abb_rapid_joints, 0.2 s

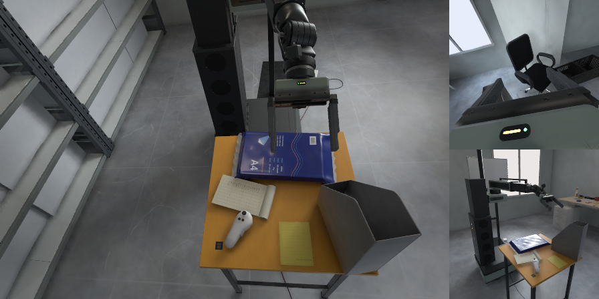R joints 83 180 -18 -24 -160, 138 -929 444, -1 -92 -39, -100 1 0, 110. Torso joints 765. Camera 70 -1276 900, -17 59 -79, 99 8 -15
MoveAbsJ [82.6,179.7,-17.9,-24.4,-160.5], vmax, fine, tool0;
g_MoveTo 110.0;
Set_torso [764.8];

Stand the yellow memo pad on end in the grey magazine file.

MoveAbsJ [82.6,178.5,-18.5,-23.8,-159.9], vmax, fine, tool0;
Set_torso [737.0];
